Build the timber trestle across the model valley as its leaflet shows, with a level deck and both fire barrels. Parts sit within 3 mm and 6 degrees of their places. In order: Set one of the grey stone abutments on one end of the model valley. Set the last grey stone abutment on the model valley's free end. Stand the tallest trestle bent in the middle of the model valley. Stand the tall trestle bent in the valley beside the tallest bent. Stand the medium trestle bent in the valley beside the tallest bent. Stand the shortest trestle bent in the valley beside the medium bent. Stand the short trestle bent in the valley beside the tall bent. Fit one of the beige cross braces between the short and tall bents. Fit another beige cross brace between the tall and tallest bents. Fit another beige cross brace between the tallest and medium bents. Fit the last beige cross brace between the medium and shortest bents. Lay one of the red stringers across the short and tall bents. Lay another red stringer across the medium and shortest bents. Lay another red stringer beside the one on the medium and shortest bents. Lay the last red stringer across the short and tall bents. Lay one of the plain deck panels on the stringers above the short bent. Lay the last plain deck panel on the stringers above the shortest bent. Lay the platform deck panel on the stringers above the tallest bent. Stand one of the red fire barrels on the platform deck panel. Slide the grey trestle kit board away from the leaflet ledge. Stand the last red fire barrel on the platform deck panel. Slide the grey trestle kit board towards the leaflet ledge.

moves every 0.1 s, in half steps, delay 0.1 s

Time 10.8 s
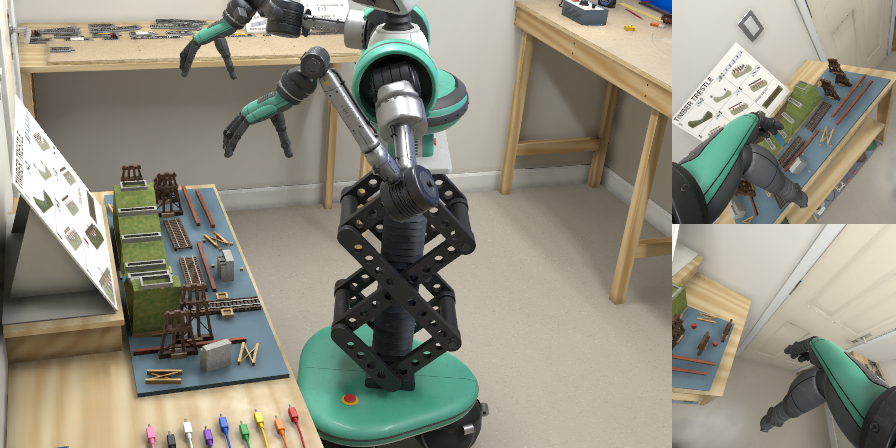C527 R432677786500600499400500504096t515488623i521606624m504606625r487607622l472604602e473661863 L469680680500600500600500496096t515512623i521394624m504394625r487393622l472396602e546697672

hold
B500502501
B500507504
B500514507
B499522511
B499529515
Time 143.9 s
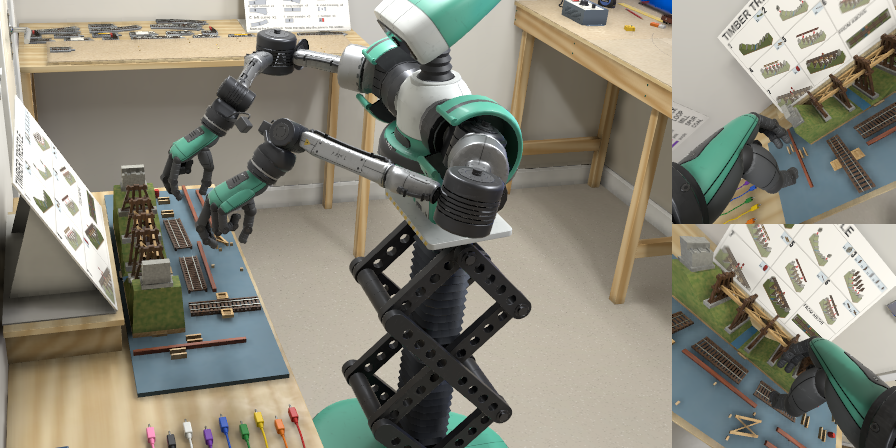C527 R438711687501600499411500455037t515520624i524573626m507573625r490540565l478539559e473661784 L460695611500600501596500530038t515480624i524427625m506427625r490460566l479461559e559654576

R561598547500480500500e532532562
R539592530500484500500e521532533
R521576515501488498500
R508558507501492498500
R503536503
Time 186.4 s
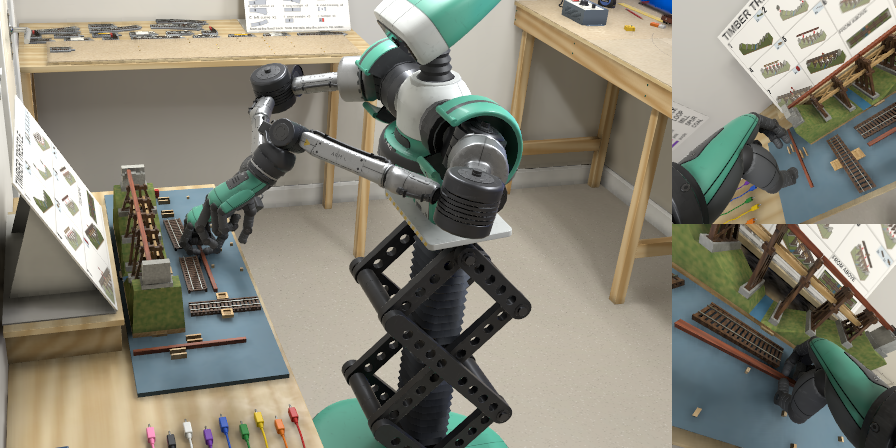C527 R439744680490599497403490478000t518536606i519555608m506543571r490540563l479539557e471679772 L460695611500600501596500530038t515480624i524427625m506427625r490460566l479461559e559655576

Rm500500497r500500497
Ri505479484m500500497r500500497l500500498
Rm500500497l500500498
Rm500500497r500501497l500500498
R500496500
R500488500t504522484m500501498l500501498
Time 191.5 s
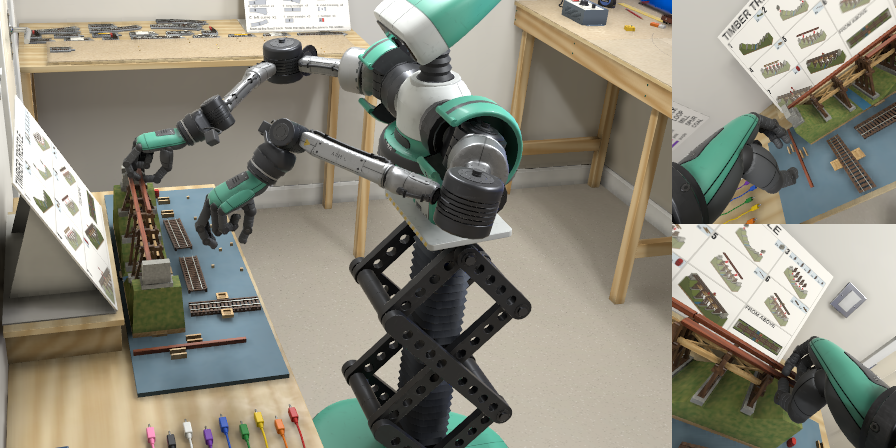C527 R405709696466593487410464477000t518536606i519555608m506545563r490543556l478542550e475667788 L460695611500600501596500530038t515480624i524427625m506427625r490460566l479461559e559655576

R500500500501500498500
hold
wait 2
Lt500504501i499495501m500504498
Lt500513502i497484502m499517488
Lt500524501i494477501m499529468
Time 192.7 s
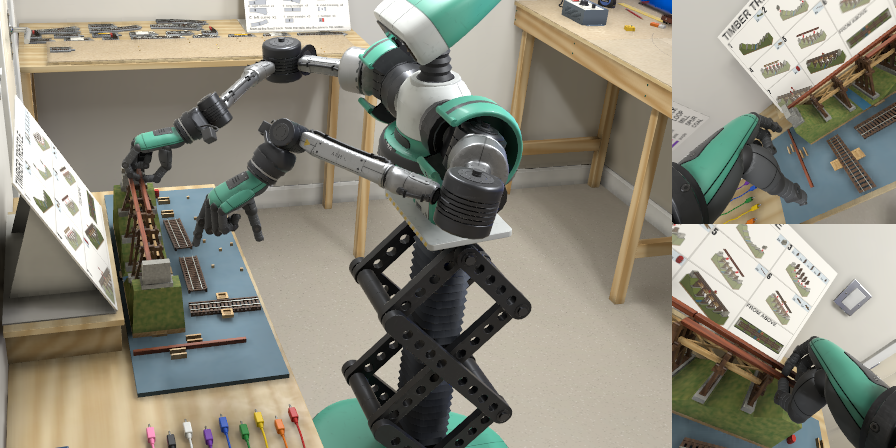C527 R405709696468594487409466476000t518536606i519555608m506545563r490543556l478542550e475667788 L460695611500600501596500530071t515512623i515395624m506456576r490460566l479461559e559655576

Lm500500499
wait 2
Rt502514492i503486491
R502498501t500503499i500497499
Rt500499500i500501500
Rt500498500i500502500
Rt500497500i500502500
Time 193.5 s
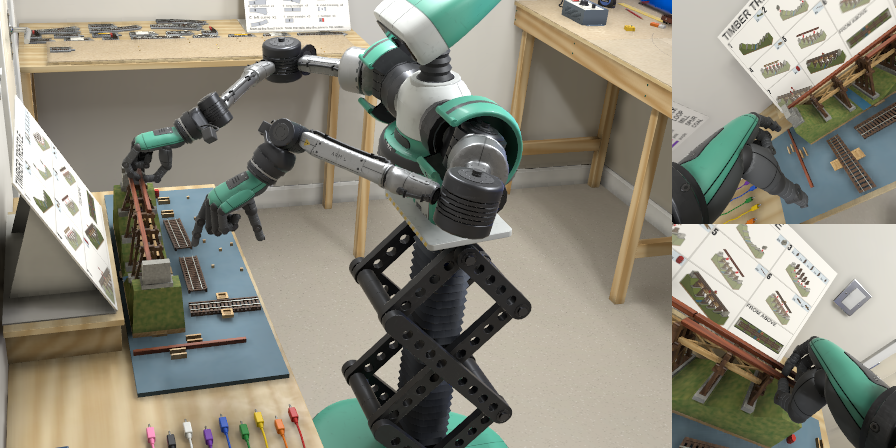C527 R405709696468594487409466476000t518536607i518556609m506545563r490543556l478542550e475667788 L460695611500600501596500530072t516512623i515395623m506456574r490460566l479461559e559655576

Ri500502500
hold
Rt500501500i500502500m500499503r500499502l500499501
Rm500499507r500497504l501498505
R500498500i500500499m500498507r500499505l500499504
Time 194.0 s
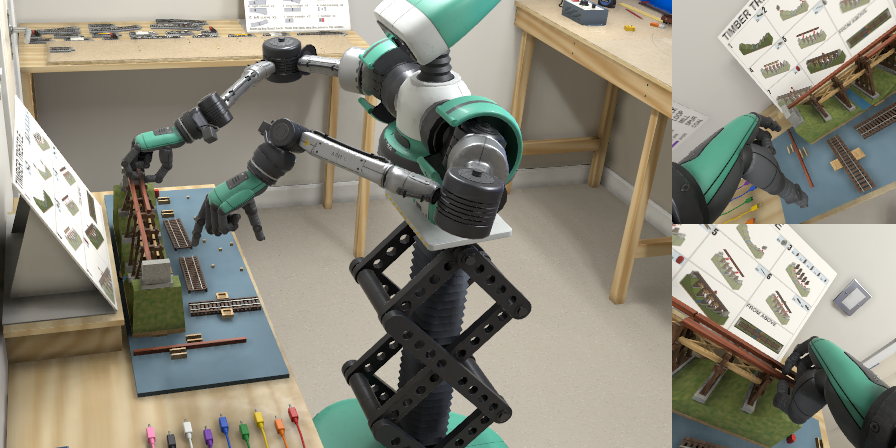C527 R405709696468594487409466476003t518534607i519559609m506544564r490543557l478541551e475667788 L460695611500600501596500530072t516512623i515395623m506456574r490460566l479461559e559655576

R502496501i500500499m500499507r500499503l501498504
R502492501t500501500m500500505r500501504l500499504
R502490501l501499504 L501498498500502500500t500491501i500511502
R500486500r500501503l500500504 L500498494500510500500t500486501i500517499
R502480501501500498500m500501501r500500502 L500504485499522502500t500485499i500517495
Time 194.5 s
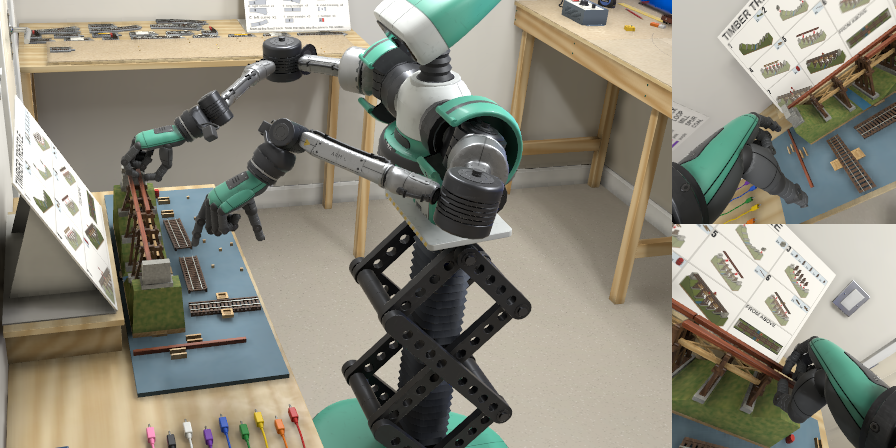C527 R406708696468594487409466476001t518535607i519559608m506543573r490542563l479539558e475666788 L460694611500600501596500528064t516508624i515400625m506456574r490460566l479461559e559655576

R510468503501500496500 L499520477499536502500t500488495i500514488
R522458511502500492500r500499501e505472510 L498538470499548504500t500489488i501512485
R539448524506500485500 L497554468501560504500t500489485i501511489
R554446543508498479500r500499501 L498564466503568505500t500490487i501510494
R566452566510498474500 L497570468503570505500t501488493i501509499
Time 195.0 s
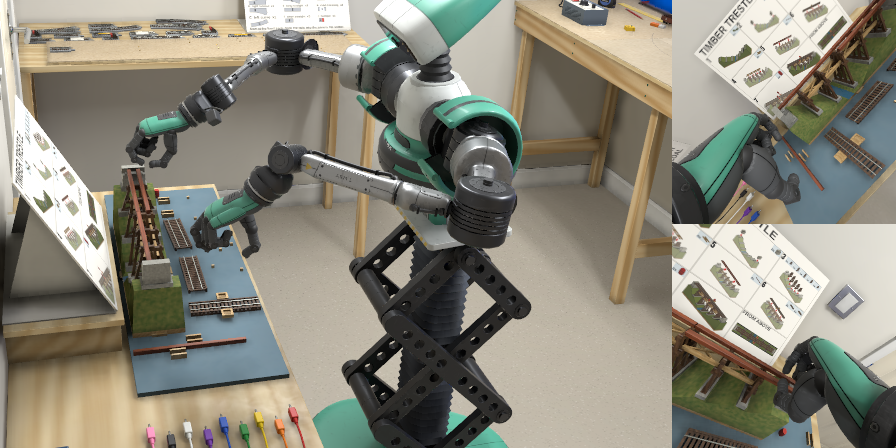C527 R411698699475596490407473475001t518535607i519559608m506544574r490541565l478539560e478660792 L460703604498600501599502490031t516487611i516425608m506456574r490460566l479461559e565660575

R565466582510498472500 L497572474502572507500t501490497i501505500
R557480584510498472500 L497574482502572507500t502489499i501505500
R543494573509498476500 L498576485503572505500t500497500i500501499
R532504555508498481500 L497576489503572503500t499503499i500503498m500500498r500500498l500499499
R521510535506500487500 L498572491505570504500t499504500i500503500m500501500r499500500l501500500e437528515
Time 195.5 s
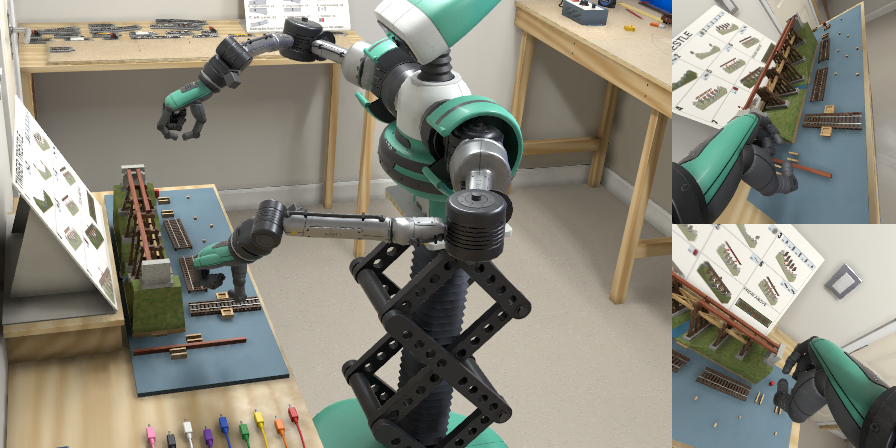C527 R426693718495600497404495472001t518535607i519559608m506544574r490541566l478539560e487658805 L459722599496600505575507434014t517474607i517432607m506456574r490460566l479461559e558667576

R511512520502500492500 L499564496505562504500t500498500m500500501r500500501e439526517
R504512507 L499552496503550503500t501497500m500500501r500500501l500500501e444524519
R501508504501500498500 L500542500502536501500t501496500e458522517
L500528500499524502500t500500499i500501500
L502522501t500498499i500504499m500500498r500499498l500500498
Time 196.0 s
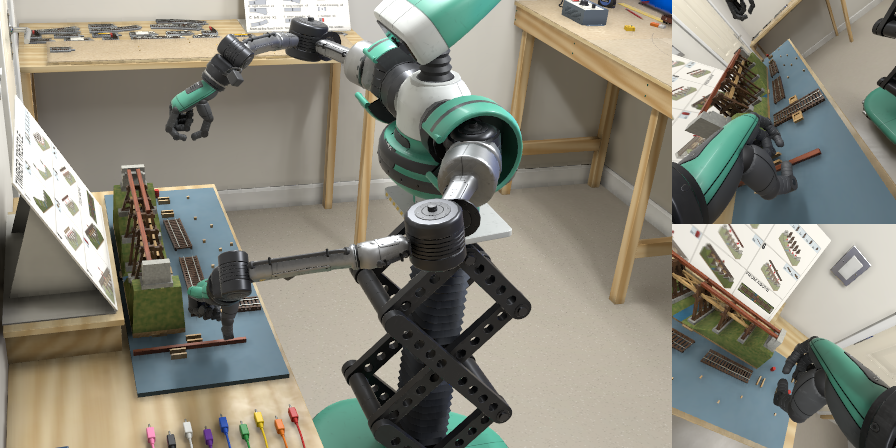C527 R428695722500600499404500472001t518535607i519559608m506544574r490541566l478539560e489659806 L459735598497599510539511408012t517473606i517435608m506457574r490460566l478461560e546672580

L501512498t500497500i500501500m500499500r500499500l501500500
L501506498t500498500i500502499m500500499r500500499l501500499
L500502500i500498500m500500501r500500501l500500501
hold
Lm500500501r500500501
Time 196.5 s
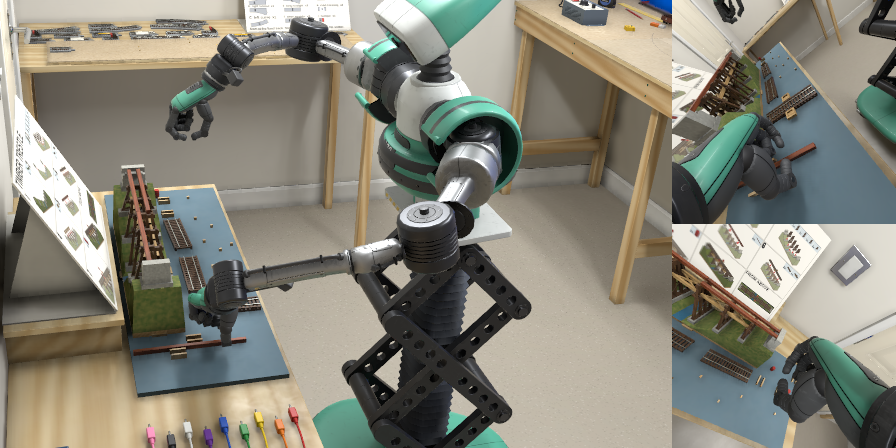C527 R428695722500600499404500472001t518535607i519559608m506544574r490541566l478539560e489659806 L459738598497599510536510407010t517471606i518436607m506457573r490460566l479461559e545673580

hold
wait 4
L500506500
L500514500
L502518501502502499500
L500518500
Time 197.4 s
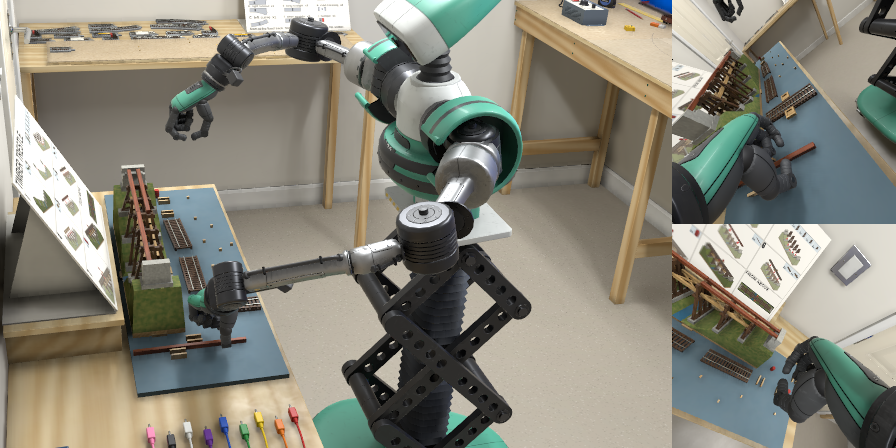C527 R428695722500600499404500472001t518535607i519559608m506544574r490541566l478539560e489659806 L459740598497599510536510407010t517471606i518435608m506457574r490460566l478461560e544674581

L500516500
L500514500
L500510500
L500506500
hold
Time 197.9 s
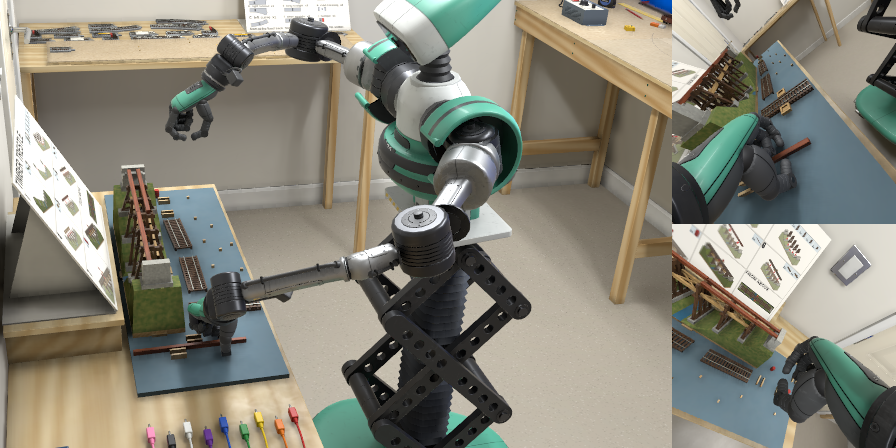C527 R428695722500600499404500472001t518535607i519559608m506544574r490541566l478539560e489659806 L459743598497599511535511407010t517471606i518435608m506457574r490460566l478461560e543676581

hold
Lt501498500i500503500
Lt500496500i500505500
hold
Lt500496500i501505500
Li500505500
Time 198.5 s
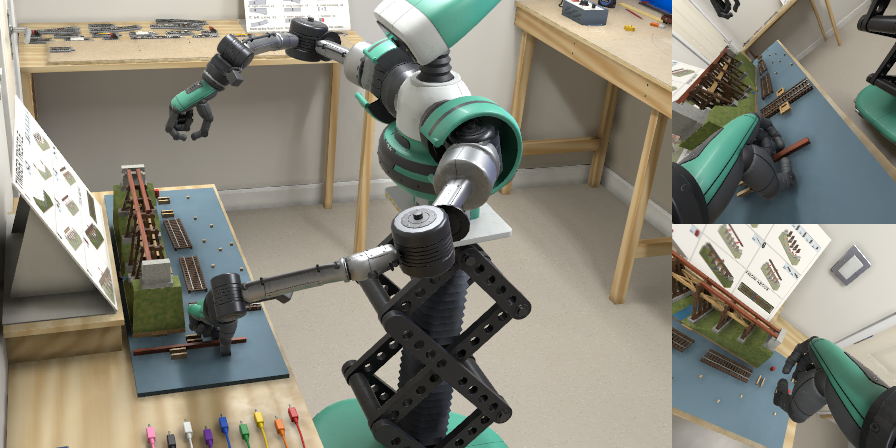C527 R428695722500600499404500472001t518535607i519559608m506544574r490541566l478539560e489659806 L459744598497599511535511407005t517468606i518439608m506457574r490460566l478461560e543676581

Li500505500
Lt500498500i500505500
Lt500497501i501505500
Lt500499501i500501500
Lt501493496i502507495m500500499r500500499l501500499
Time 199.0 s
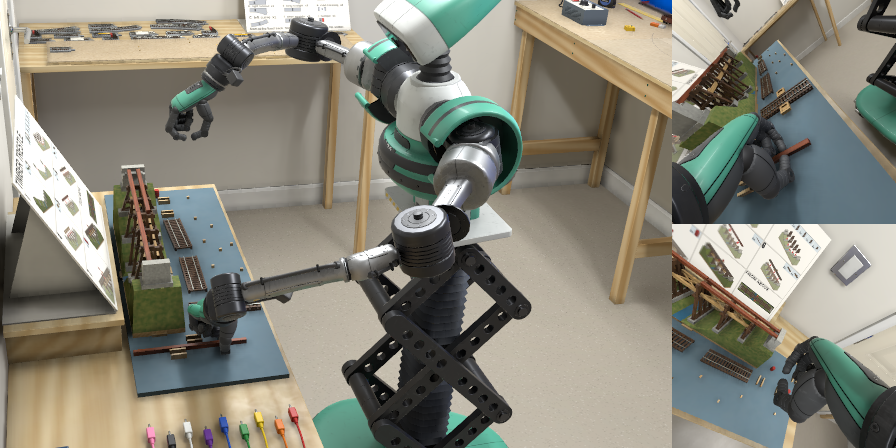C527 R428695722500600499404500472001t518535607i519559608m506544574r490541566l478539560e489659806 L459743598497599511535511407000t517465607i519445609m506457574r490460566l478461560e543676581

Lt502485490i503515489m500500497r500500497l501500497
Lt503479485i504520484
Lm500500497r500500497
Lt503478485i504521484m500500497r500500497l501500498
Lm500500497l501499498
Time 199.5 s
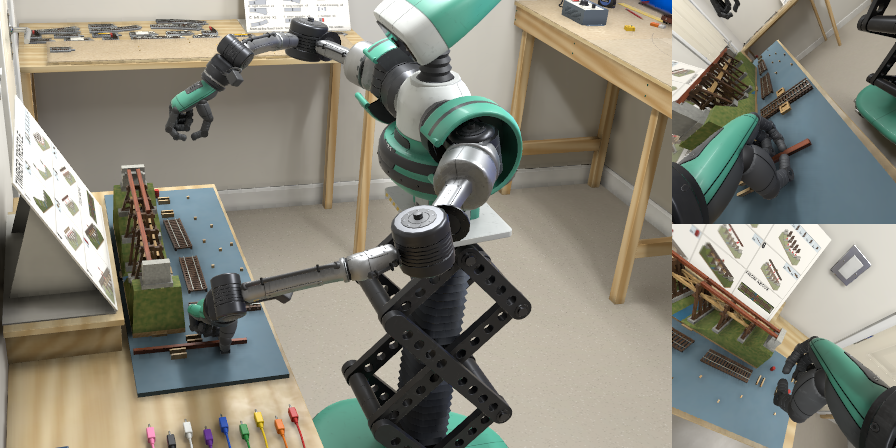C527 R428695722500600499404500472001t518535607i519559608m506544574r490541566l478539560e489659806 L459744598497599511535511407000t517464606i519445608m506456570r490460562l479461557e543676581

Lm500500497r500500497l501500498
Li505522483m500500497r500500497l500500498
hold
L500496500m500500497r500499497l500500498
L500490500
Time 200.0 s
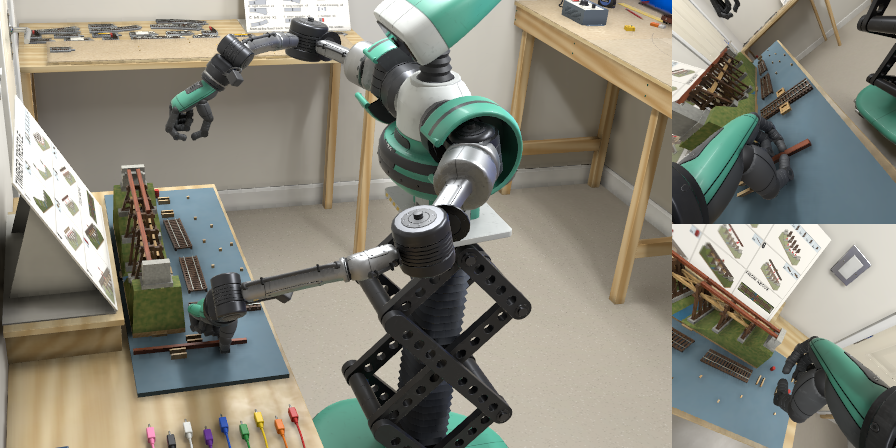C527 R428695722500600499404500472001t518535607i519559608m506544574r490541566l478539560e489659806 L459743598497599511535511407000t517464607i519445609m506456566r490460559l479460553e543676581

L500478500
L500464500t504478484m500499498r499499499l500499499
L500450500500492500500
L499436504504480501500e534470485
L493422508507466504500r500499499l500499499
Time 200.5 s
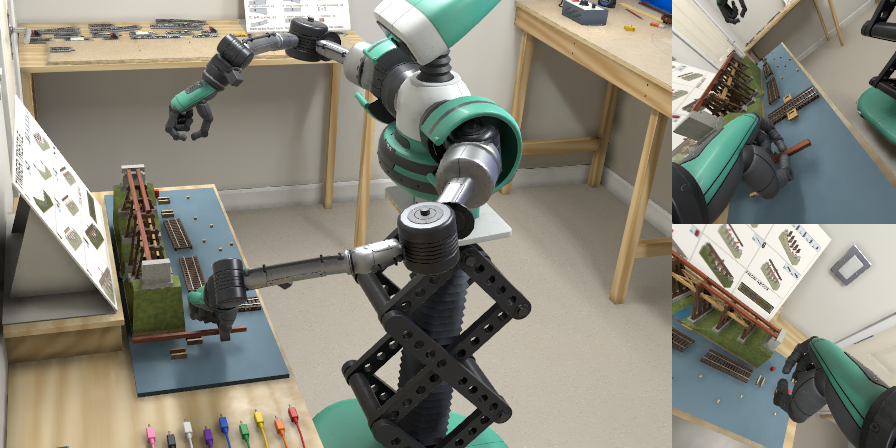C527 R428695722500600499404500472001t518535607i519559608m506544574r490541566l478539560e489659806 L459734598496599511541511409000t517464607i519446609m506455563r490458557l479459552e547672579

L487410517509456505500
L479410529510450507500
L470412539510448507500
L462422549510448509500
L456430556508448509500
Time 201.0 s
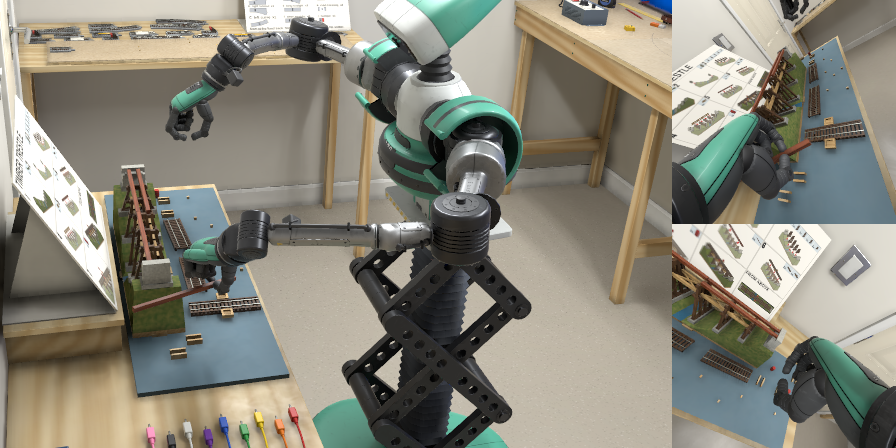C527 R428695722500600499404500472001t518535607i519559608m506544574r490541566l478539560e489659806 L452712606485598515573521435000t517464607i519446609m506455563r490458556l478459551e557665576

L453440561508448509500e496468501
L450444564507450511500
L449450566505450512500
L448458568503452511500e457482512
L446460569503452511500e440494518
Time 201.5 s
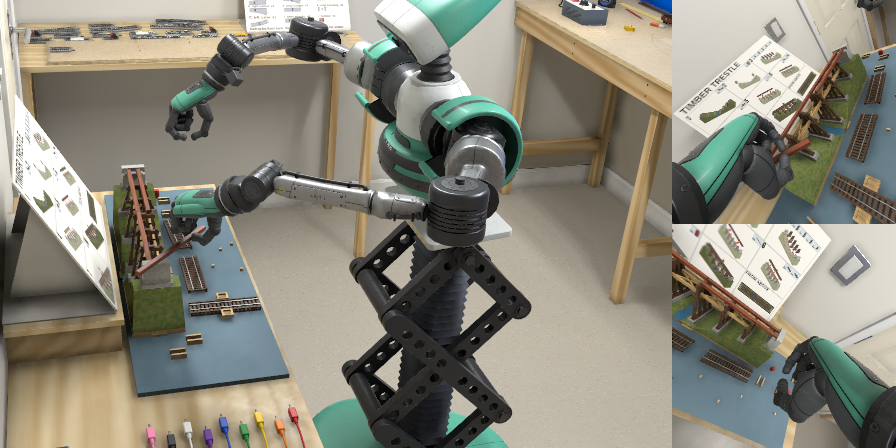C527 R428695722500600499404500472001t518535607i519559608m506544574r490541566l478539560e489658806 L439698622471595510591531473000t517464607i519446609m506455563r490458556l478459551e552658577

L443466571503450511500e423498527
L439468574500446513500e409494538
R500496500 L435474579498446514500
L438488575498446514500
L450512564499452512500
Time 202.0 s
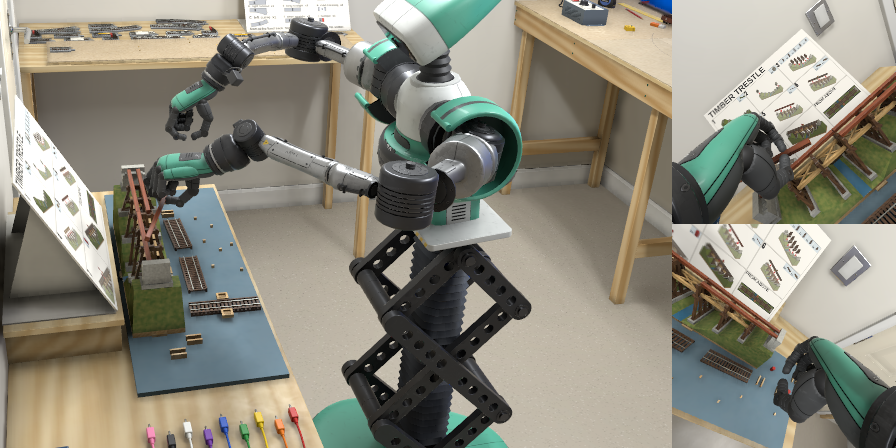C527 R428695722500600499404500472001t518535607i519559608m506544574r490541566l478539560e489659806 L423691640460592496591540513000t517464607i519446609m506455563r490458556l478459551e529657588

L463528547497460510500
L480538525496472505500
L493536510497482503500e473510527
L500526500499490502500
L500514500
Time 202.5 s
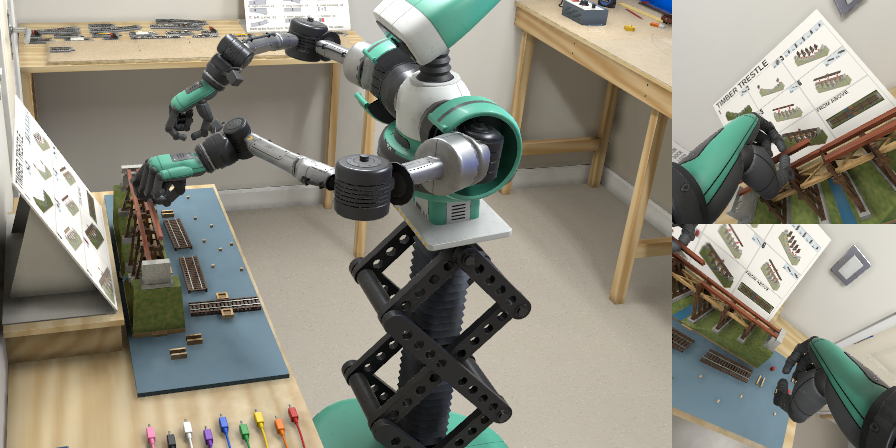C527 R428695722500600499404500472001t518535607i519559608m506544574r490541566l478539560e489658806 L418699646457589486583545532000t517464607i519446609m506455563r490458556l478459551e518660598

L501508498
L500502500498500499500
hold
hold
hold
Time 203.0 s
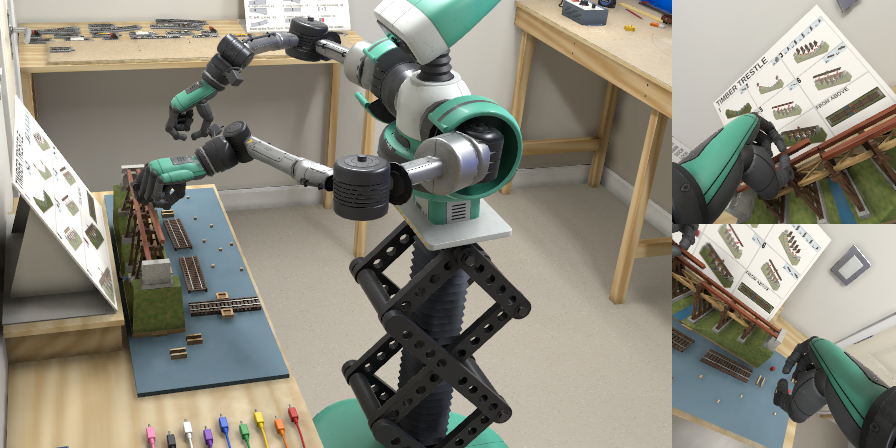C527 R428695722500600499404500472001t518535607i519559608m506544574r490541566l478539560e489658806 L418700646458589485583545532000t517464607i519446609m506455563r490458556l478459551e517661599

L502516501
L502530501498498499500
L501536498
L501528498
L501524496
L503518497
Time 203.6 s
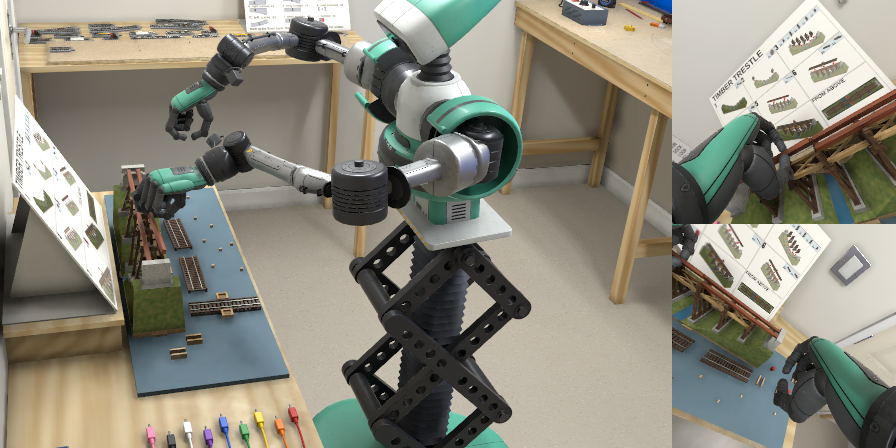C527 R428695722500600499404500472001t518535607i519559608m506544574r490541566l478539560e489658806 L418706646458589484583545533000t517464607i519446609m506455563r490458556l478459551e517664599

L501512496
L501510498
L500506500
hold
hold
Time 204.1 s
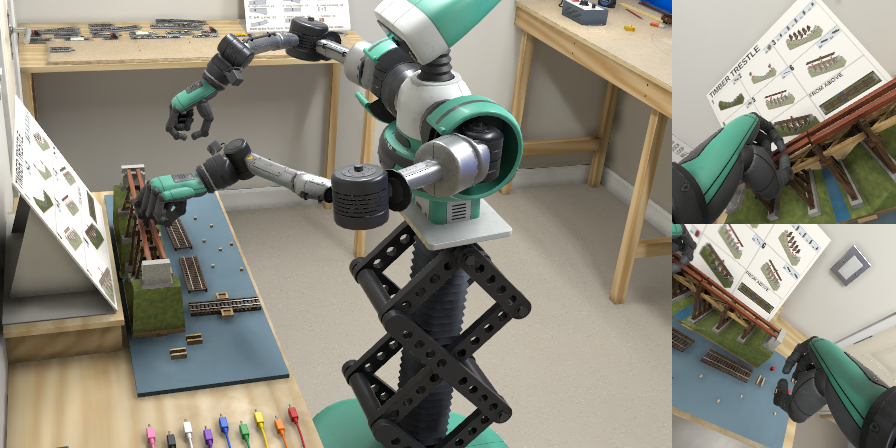C527 R428695722500600499404500472001t518535607i519559608m506544574r490541566l478539560e489658806 L418708645458589484583545533000t517464607i519445609m506455563r490458556l478459551e517665599

hold
L502502501501500498500
L502500501
L504500501
L504500501501500498500
L504500501501500496500
L502500501502500492500e497488503
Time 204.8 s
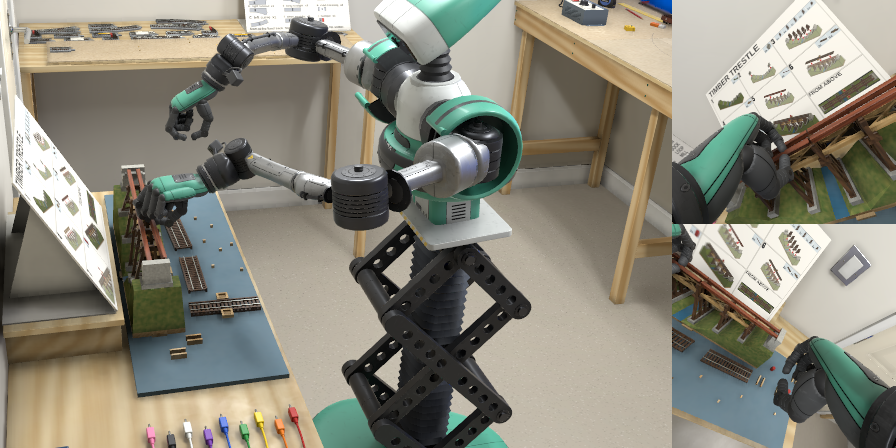C527 R428695722500600499404500472001t518535607i519559608m506544574r490541566l478539560e489658806 L419709646459590484584544533000t517464607i519446609m506455563r490458556l478459551e517665599

L500500500503500488500
L498500499502500486500
L500502500503500488500
L500500500
hold
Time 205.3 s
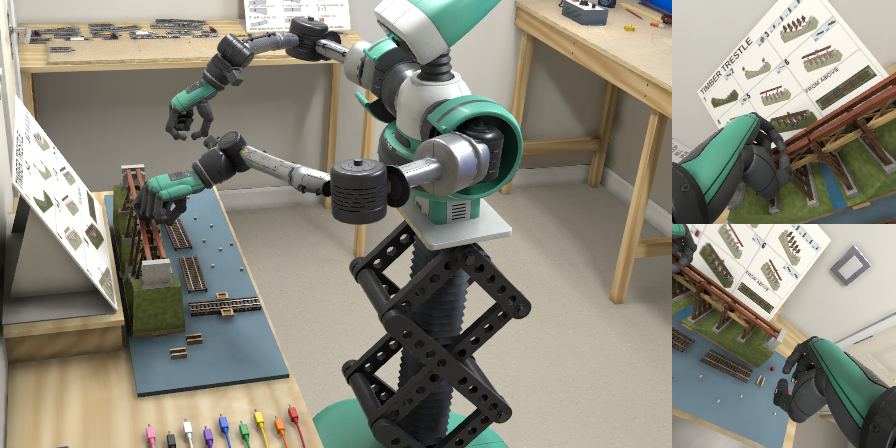C527 R428695722500600499404500472001t518535607i519559608m506544574r490541566l478539560e489658806 L419709646467594487587535534000t517464607i519445609m506455563r490458556l478459551e517663600

hold
hold
Rt512505502i499506505m500499504r500499501
Rt533520499i497538511m498509530r500498515l501499506
Rt544537489i502567501m497551551r496523547l497508530
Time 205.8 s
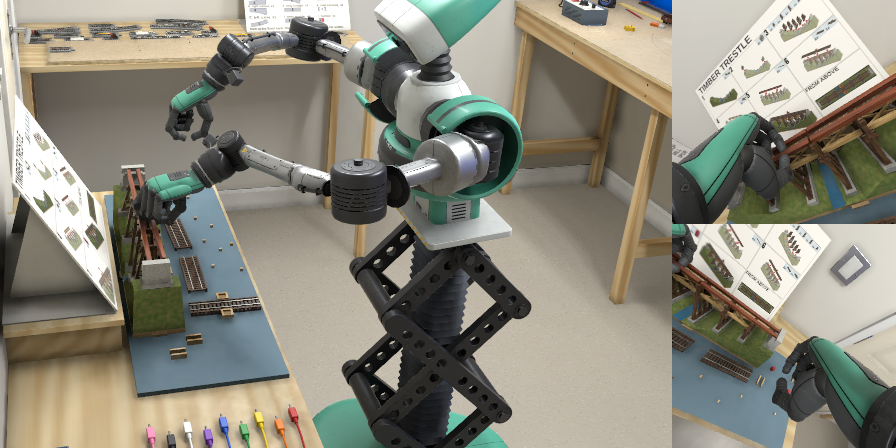C527 R428695722500600499404500472001t530540609i517569614m506543582r490539569l479539561e489658806 L419709646468594487587535534000t517464607i519445609m506455563r490458556l478459551e517663600

Rt535549475i506568489m498596533r493575549l487543544
Rt510551467i509544482m500596501r492605514l478576524
Rt494536474i507518488l482574497
Rt487520486i504508493r500529486l493539487
Rt491506498i503501500m500501500r501502498l500513490
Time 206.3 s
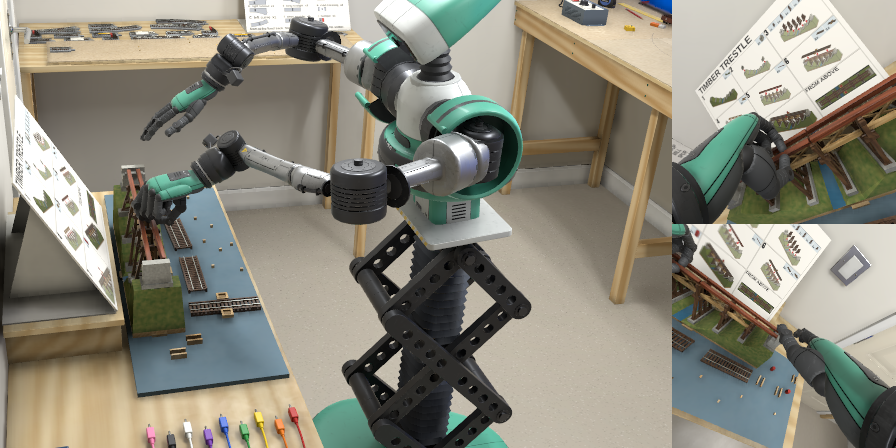C527 R428695722500600499404500472026t559602574i525639601m504647607r482640602l459616591e489658806 L419709646468594487587535534000t517464607i519445609m506455563r490458556l478459551e517663600

Rt495494509i503491508m500457520r502471517l501495504
Rt492485516i502477518m501406503r505423508l508458514
Rt483479517i502474518m501399458r507403468l517424493
Rt483482511m501437439r505429444l517429463 Lt504477483i505521484r500499500
Rt485489506i500490505r503474447l517463454
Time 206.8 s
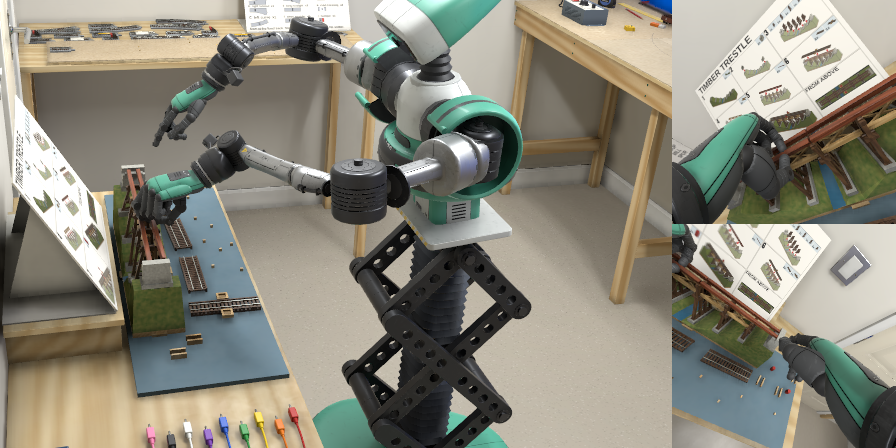C527 R428695722500600499404500472000t540584593i529614620m505540581r490539584l472543587e489658806 L419709646468594487587535534000t517464607i519445609m506455563r490458556l478459551e517663600

Rt493495501i500496501m500500484l507494471
Rt497497502m500500495r500501493l499500488
Rt500498500i500499500r500501497 Lt503482488i504517488
Rl500501497 Lt501494497i501506497
Lt500501500i500499500
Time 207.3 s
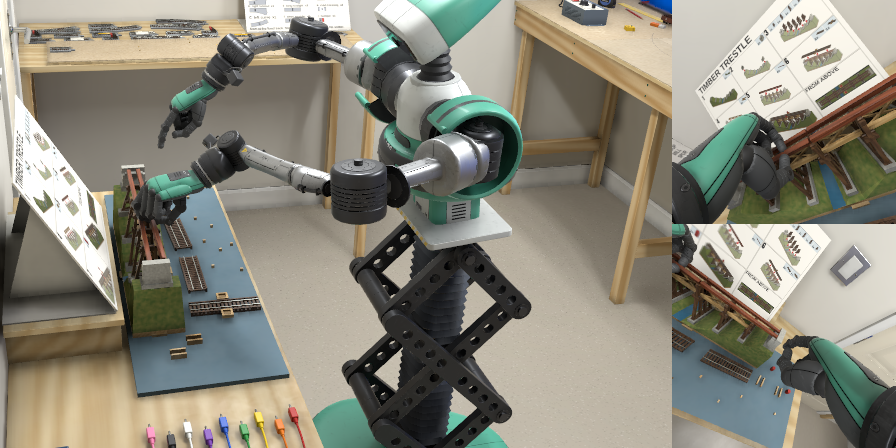C527 R428695722500600499404500472000t533578595i529610621m506540564r490538559l477537555e489658806 L419709646467594487587535534000t517464607i519445609m506455563r490457556l478459551e517663600

Rt499500500 Lt500502500
Lt500503500i500498500
Lt500503500i500498500
Li500498500
Lt501500500i499497500m500501502r500501502l500501501
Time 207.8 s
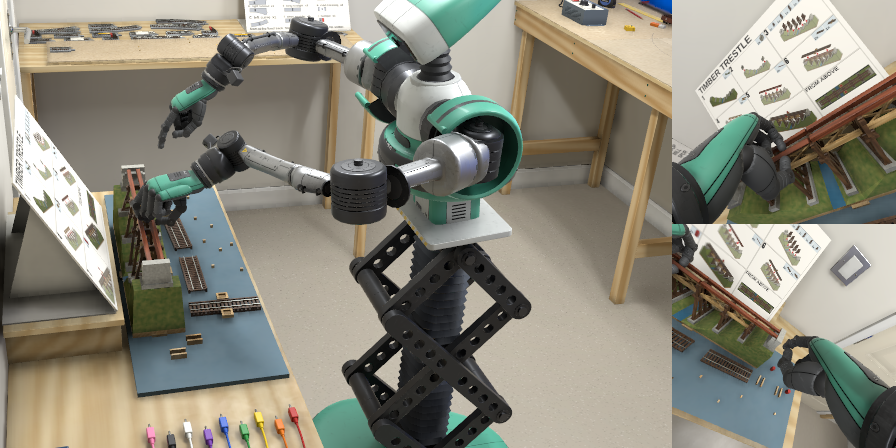C527 R428695722500600499404500472000t532578595i529610621m506540564r490538559l478538555e489658806 L419709646468594487587535534003t517467607i519443609m506455563r490457556l478459551e517663600

Lt500498500m500501506r500502503l500501503
Li500499499m500502507r500503504
L502498501m500501507r500501506l501501505
L502496501i500501499m500500503r500500504
Lm500500502r500500503l500500503
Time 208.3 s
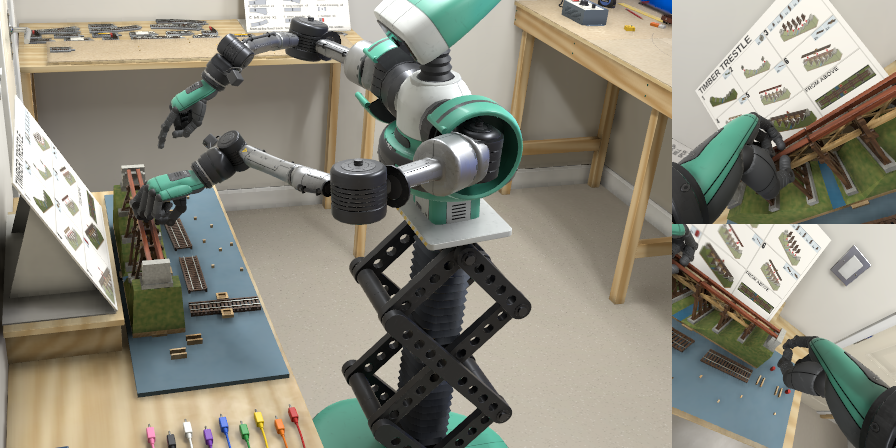C527 R428695722500600499404500472000t532578595i529610621m506540564r490538559l478538555e489658806 L420709646467594487587535534001t517465607i518441608m506457571r490459563l479460556e517663600

L500494500m500500502r500500502l500500502
R501500498 L500492500r500500502l500500502
R503500490 L500486500r500500502
R506504481499500502500 L501480498501500498500m500499502
R512524466 L503466497501500496500l500501501
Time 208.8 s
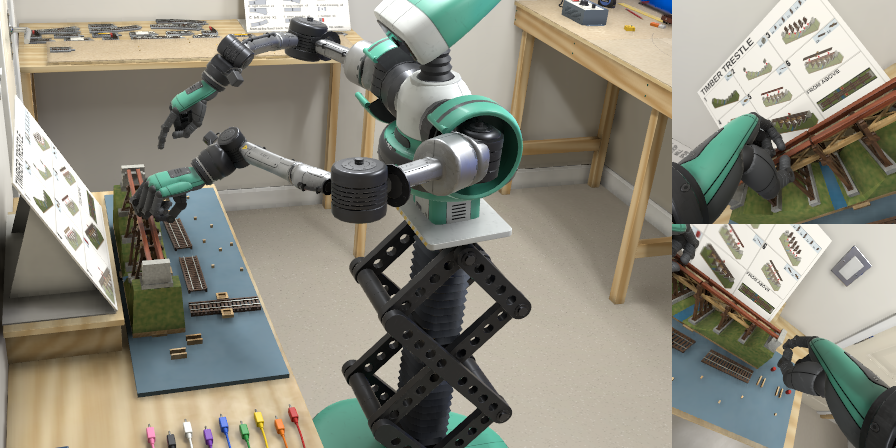C527 R429695720500600499404499472000t532578595i529610621m506540564r490538559l478538555e488658805 L420706646468594487587535534001t517465607i518441608m507457573r490459565l478460559e517662599

R516548455499500504500 L509452490502502494500
R517576449498500506500e478514477 L531446472503502490500
R517592449498500508500 L555448449506502485500e549470454
R516604459498500508500 L578460427508504481500e575476437
R513606470498500508500 L595468413509506478500e596482430
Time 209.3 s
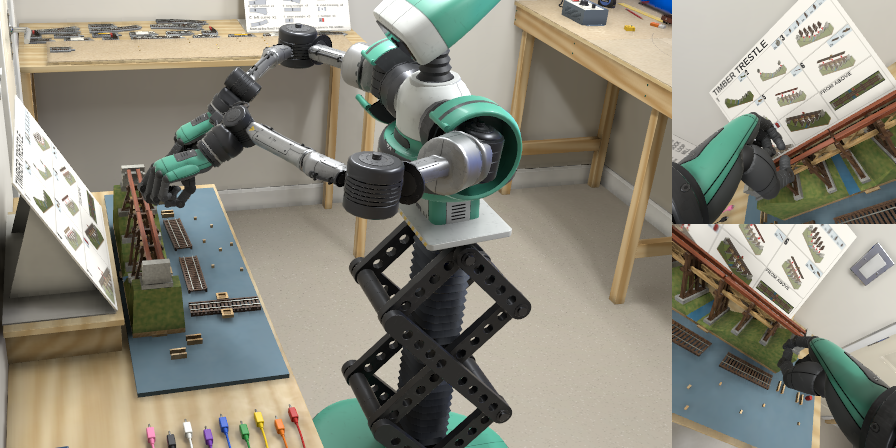C527 R432714708495600498404495472000t532578595i529610621m506540564r490538559l478538555e482663799 L430694637476597491591525534001t517465607i518441608m507457574r490460566l478461560e526656591

R509600484498500508500 L605482408509506476500e608496432
R505584491 L602488409509504476500e609500443
R503566497499500504500 L593498417507504477500e598502458
R500548500499500504500 L579500430506504481500
R500530500 L560506447505504485500
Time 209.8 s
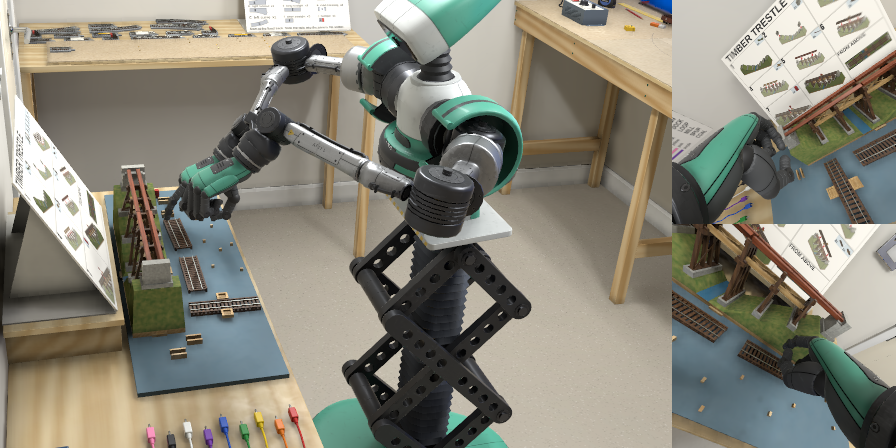C527 R433734706491600497404490473000t532578595i529610621m506540564r490538559l478538555e481670796 L454692616494600499595506531001t517465607i518441608m507457574r490460566l478461560e552656578

R499520502 L542512463503502488500
L523512478502502492500
L512512489502500494500
R500498500
hold
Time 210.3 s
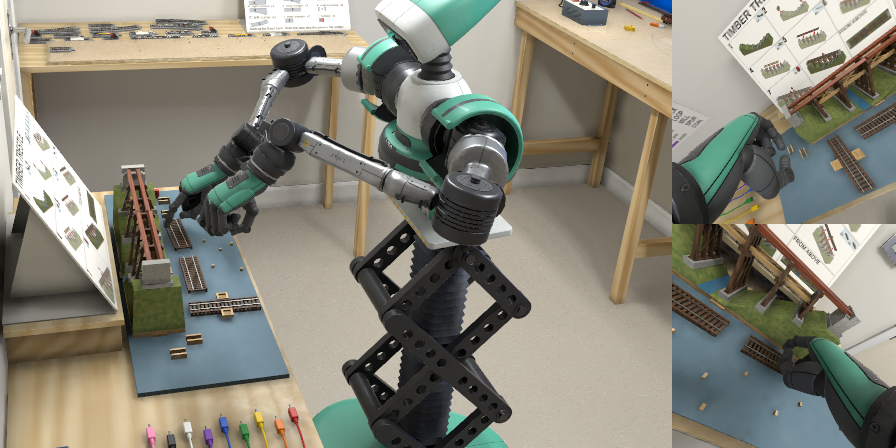C527 R433737706490599496404490473000t532578595i529610621m506540564r490538559l478538555e481671796 L460695611500600501595500530001t517465607i518441608m507457574r490460566l478461560e558657576

hold
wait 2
R499506498
R497514497
R499518498
R500516500
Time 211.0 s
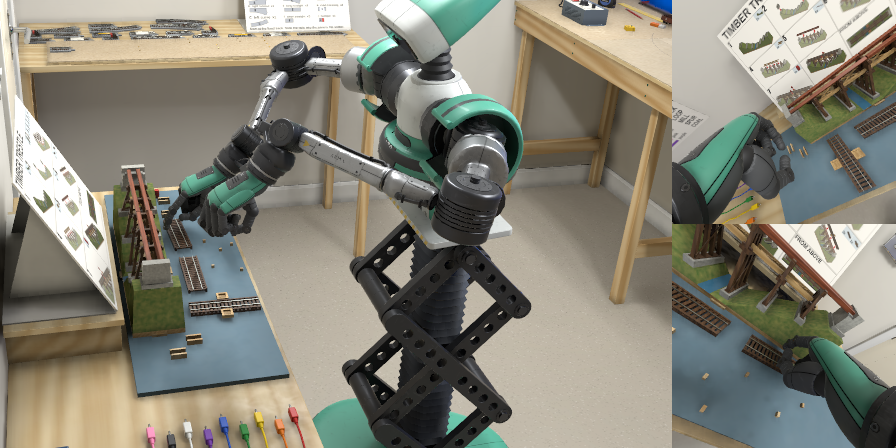C527 R433739705490599496404490473000t532578595i529610621m506540564r490538559l478538555e481672795 L460695611500600501595500530001t517465607i518441608m507457574r490460566l478461560e558657576

R500512500
R499508502
R502504501
hold
R504500501
